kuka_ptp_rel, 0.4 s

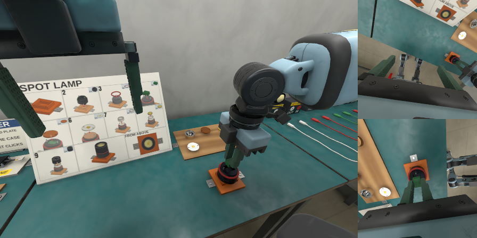R joints 13 124 35 131 119 -75 -24, 388 -286 94, 0 1 -100, -98 21 0, 19. L joints 154 6 -71 80 116 -114 85, 431 -12 289, 0 0 -100, 0 -100 0, 110. Torso joints 256. Base. Camera 238 -42 378, 75 -40 -53, -47 -88 0

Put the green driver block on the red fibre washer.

R: PTP_REL {A1 -1.97, A2 -0.06, A3 -1.29, A4 1.25, A5 -2.78, A6 2.50, A7 1.15}
R: GRIP(15.1)
